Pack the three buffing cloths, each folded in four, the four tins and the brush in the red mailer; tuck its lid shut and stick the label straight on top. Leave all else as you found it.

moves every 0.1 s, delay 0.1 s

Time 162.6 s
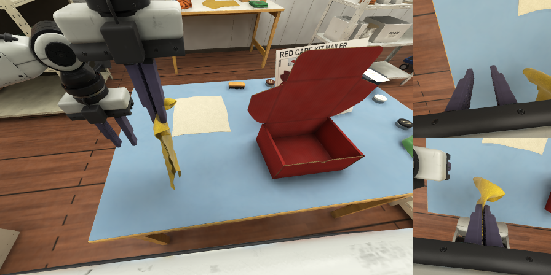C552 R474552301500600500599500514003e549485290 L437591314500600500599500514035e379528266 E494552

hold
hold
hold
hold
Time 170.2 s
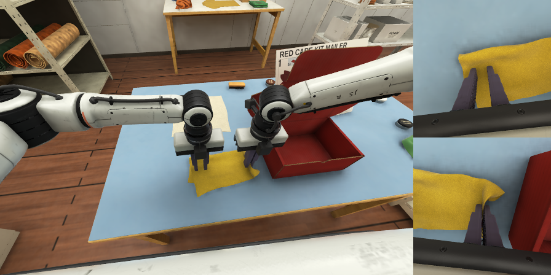C552 R534617311500600500599500514003e598514293 L493618309500600500599500514021e420542291 E494552

L499500509
L499500511
L500500511
L500500510
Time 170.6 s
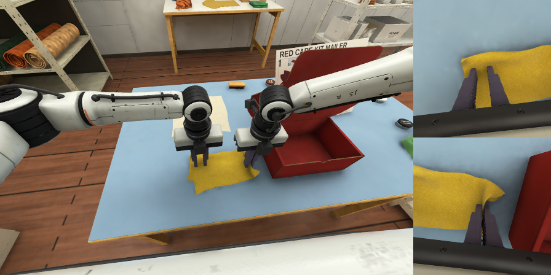C552 R534617311500600500599500514003e598514293 L492618313500600500599500514021e421542292 E494552

L499500510e502496501
L499500509
L500500508
L500500506500500500500
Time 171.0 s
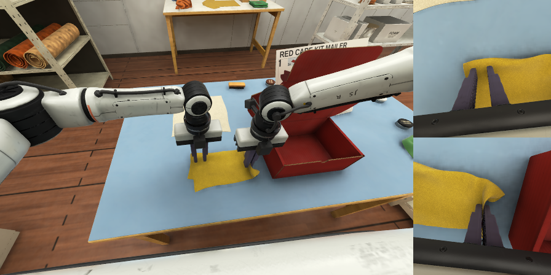C552 R534617311500600500599500514003e598514293 L492618317500600500599500514021e422541292 E494552

hold
L500500502
L500500501
hold
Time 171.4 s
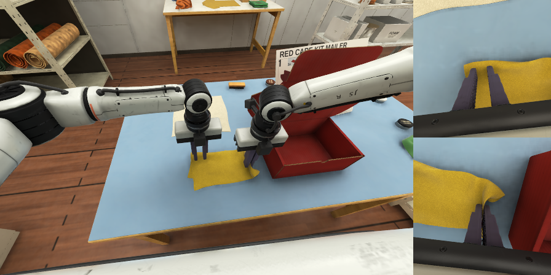C552 R534617311500600500599500514003e598514293 L492618318500600500599500514021e422541292 E494552

hold
L498492498500496500500
L497486496500491500500
L496487495500487500500
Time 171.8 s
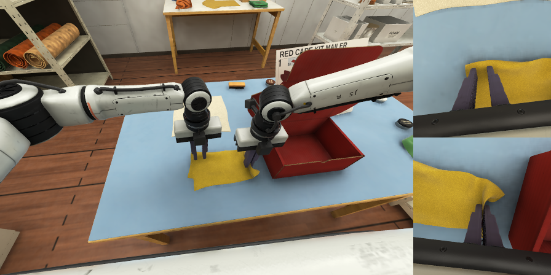C552 R534617311500600500599500514003e598514293 L491615318500600500598500520021e421540292 E494552

L496492493500486500503
L495497492500485500500
L495500491500484500500
L495501490500483499500
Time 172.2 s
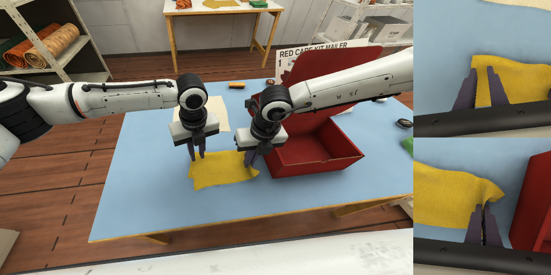C552 R534617311500600500599500514003e598514293 L489613314500600501591500542022e418539291 E494552

L495501490500482499503
L495501490500482499500e490499497
L496501489500483499500
L496500490501484499500
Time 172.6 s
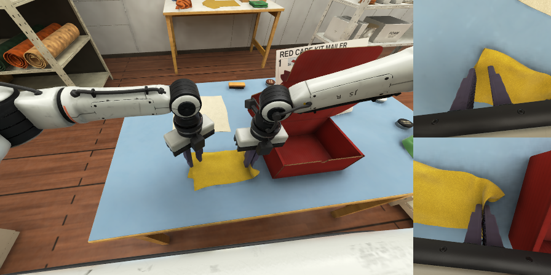C552 R534617311500600500599500514003e598514293 L487614310502600502576498565025e414540290 E494552

L496501490501485499500
L496501492500486499500
L497501493500489500503
L498500495500492500500
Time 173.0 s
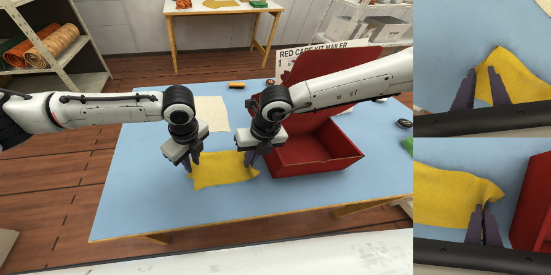C552 R534617311500600500599500514003e598514293 L486614306502600503561496579025e411541289 E494552

L499501497500495500500
L500505498
L500509499500500500503
L500510500
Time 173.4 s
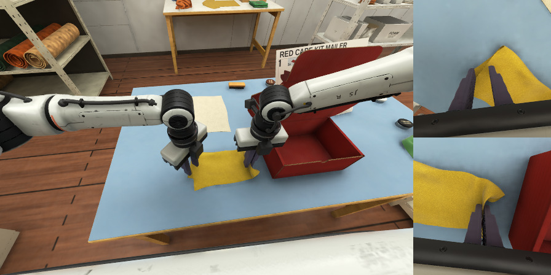C552 R534617311500600500599500514003e598514293 L485616305502600503557496582028e410542288 E494552

L500509501
L500507500
L500505500
L500503500500500500497
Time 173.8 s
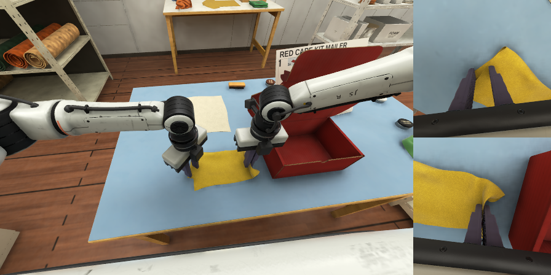C552 R534617311500600500599500514003e598514293 L485619305502600503557496582028e411544288 E494552

L500502500500499500510
L500502501500497500505
L500502502500494500508
L500502502500493500500
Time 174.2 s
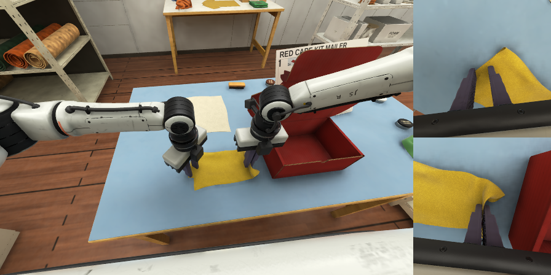C552 R534617311500600500599500514003e598514293 L485619306502600503554496584025e411544288 E494552

L499502502500493500511
L499502502499494500500
L500502503499494500507
L500502503500495501500e501497501
